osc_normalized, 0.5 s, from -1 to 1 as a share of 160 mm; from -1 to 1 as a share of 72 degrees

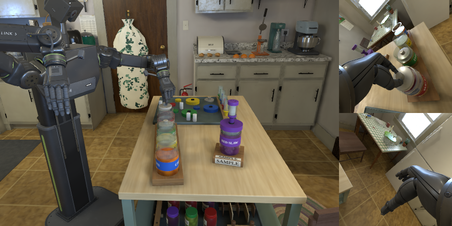R 478 -308 1185, 0 0 -100, 79 -62 0, 81, tips 13 -10 103, 18 89 104, 3 90 105, -11 90 102, -24 88 86. L 476 210 1024, 0 1 -100, -82 58 0, 9, tips 13 -23 104, 13 -52 105, 6 -37 53, -9 -36 47, -19 -36 42. Base. Camera 1117 -711 1447, -51 76 -39, 84 55 -2

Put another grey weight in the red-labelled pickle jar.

[0.000, 0.000, 0.000, 0.000, 0.000, 0.000, -1.00, 0.000, 0.000, 0.000, 0.000, 0.000, 0.000, 0.000, 0.000, 0.000, 0.000, 0.000, 0.000, 0.000, 0.000, 0.000, 0.003, 0.001, -0.179, 0.000, 0.000, 0.000, 1.00, 0.000, 0.000, 0.000, 0.000, 0.000, 0.000, 0.000, 0.000, 0.000, 0.000, 0.000, 0.000, 0.000, 0.000, 0.000, 0.000, 0.000, 0.000]
